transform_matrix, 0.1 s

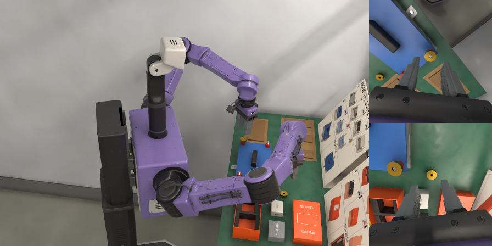R 513 -89 101, 0 0 -100, 100 -8 0, 42. L 429 189 131, 0 0 -100, -31 95 0, 42. Base. Camera -98 -1337 1325, 14 79 -59, 98 -18 0
right matrix: 0.075 0.997 -0.001 0.513 0.997 -0.075 0.003 -0.089 0.003 -0.001 -1.000 0.101; gripper: 0.042
left matrix: -0.951 -0.309 0.001 0.429 -0.309 0.951 -0.002 0.189 0.000 -0.002 -1.000 0.131; gripper: 0.042
base: 0.000 0.000 0.000

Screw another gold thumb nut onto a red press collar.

right matrix: -0.067 0.998 0.000 0.515 0.998 0.067 0.004 -0.091 0.004 0.000 -1.000 0.063
left matrix: -0.951 -0.309 0.000 0.429 -0.309 0.951 -0.002 0.189 0.000 -0.002 -1.000 0.131
